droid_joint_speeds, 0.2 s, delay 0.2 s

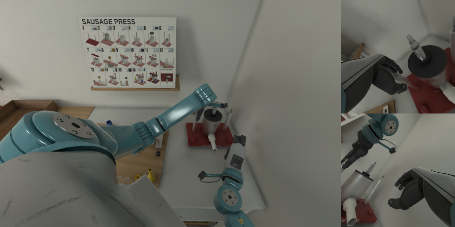R joints 24 -3 -63 81 -76 -44 98, 497 129 157, 77 34 -54, 55 6 83, 40, tips 15 19 124, 21 74 125, 4 74 125. L joints 35 24 -18 93 -2 -100 61, 538 349 145, 1 -1 -100, -63 -78 1, 31, tips 14 -23 125, 24 -69 125, 6 -70 125. Torso joints 424. Base. Head 47 42. Camera 91 62 627, 50 54 -67, 74 -68 0

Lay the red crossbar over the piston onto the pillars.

[0.00, 0.00, 0.00, 0.00, 0.00, 0.00, 0.00, 0.58, 0.000, 0.000, 0.000, 0.000, 0.000, 0.000, 0.000, 0.000, 0.000, 0.05, 0.11, 0.11, 0.19, 0.13, -0.16, -0.17, 0.63, 0.004, 0.022, 0.000, 0.000, -0.027, 0.000, 0.000, -0.027, 0.000, 0.000, 0.000, 0.000, 0.00, 0.00, 0.00]
